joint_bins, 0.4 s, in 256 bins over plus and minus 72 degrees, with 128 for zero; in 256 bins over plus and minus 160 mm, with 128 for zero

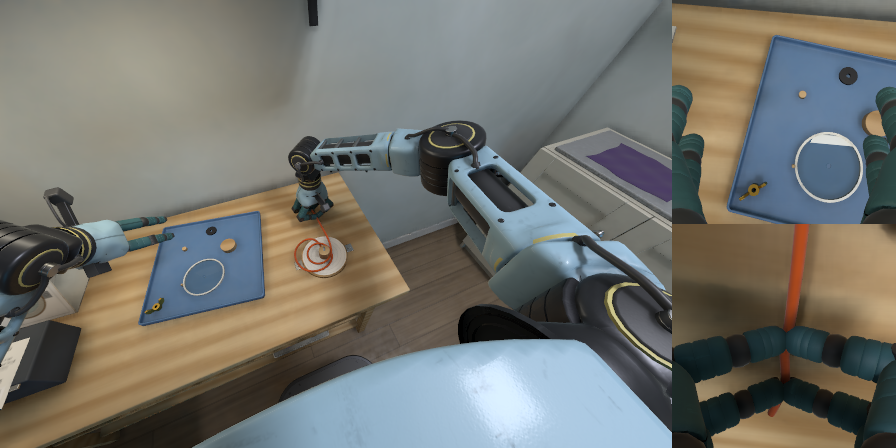R joints 86 21 -108 67 -85 72 125, 557 -124 9, -1 0 -100, -18 98 0, 0, tips 19 -5 109, 19 8 109, -19 6 109, -19 -7 109. L joints 22 53 -17 132 -143 93 -45, 501 274 174, 64 6 -76, 9 -100 0, 112, tips 19 66 131, 19 -66 131, -19 -66 131, -19 66 131. Torso joints 664. Base. Camera 123 -26 555, 56 -22 -80, -36 -93 0

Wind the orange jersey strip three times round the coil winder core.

129 121 129 145 123 129 73 0 128 128 128 128 128 128 128 128 128 128 128 128 128 128 128 128 128 128 128 255 128 128 128 128 128 128 128 128 128 128 128 128 128 128 128 128
